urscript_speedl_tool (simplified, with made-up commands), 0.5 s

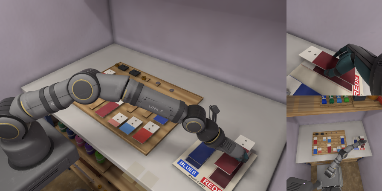R 274 583 420, 35 88 32, 69 -1 -72, 34, tips 13 7 104, 12 68 105, 5 38 53. Base. Camera 651, -2 62 79, 100 4 0

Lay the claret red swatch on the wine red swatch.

speedl(in_tool([-0.006, 0.000, 0.009, 0.00, 0.00, 0.00]), a=5)
rq_move(198)
set_thumb([0.000, 0.000, 0.000])
set_index([0.000, 0.000, 0.000])
set_middle([0.000, 0.000, 0.000])
set_base([0.000, 0.000, 0.000])
